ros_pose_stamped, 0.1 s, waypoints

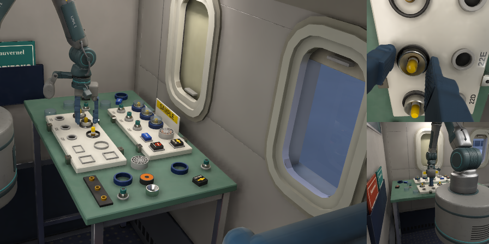R 420 79 45, -4 1 -100, -96 29 4, 46. Base. Camera -18 -1403 755, 47 78 -41, 88 -47 9
pose: {position: {x: 0.4204, y: 0.0789, z: 0.0454}, orientation: {x: 0.597, y: -0.802, z: -0.014, w: 0.012}}
gripper: {position: 0.0459}
base: {forward: 0.0000, left: 0.0000, turn_left: 0.000}

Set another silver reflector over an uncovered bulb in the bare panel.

pose: {position: {x: 0.4225, y: 0.0636, z: 0.0744}, orientation: {x: 0.597, y: -0.802, z: -0.013, w: 0.012}}
gripper: {position: 0.0499}
base: {forward: 0.0002, left: 0.0003, turn_left: -0.001}
